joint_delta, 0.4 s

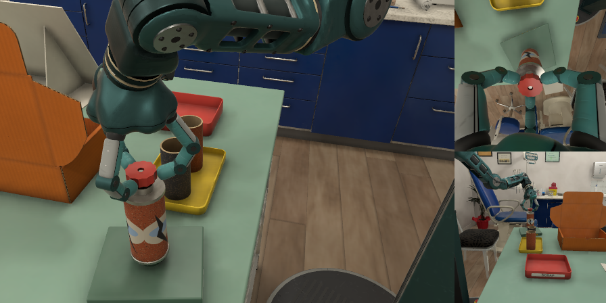R joints -76 40 62 -40 -97 -100, 271 482 1018, 0 0 -100, -98 18 0, 38, tips 0 -27 136, 24 14 136, -23 14 135. Torso joints 834. Base. Camera -33 720 1320, 48 -67 -56, -80 -60 4

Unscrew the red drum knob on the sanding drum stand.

R505589325519391766483t500504498i495497498m505497498 B500500500
